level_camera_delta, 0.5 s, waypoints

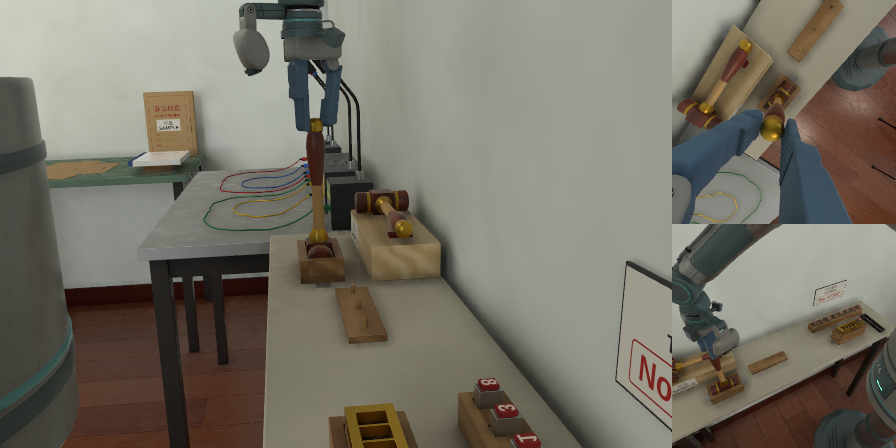R -51 79 992, 0 100 -1, -88 -1 -47, 28. Base. Camera 1155, -1 24 97, 100 3 0

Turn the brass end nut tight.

R502500516501640499492 B500500500
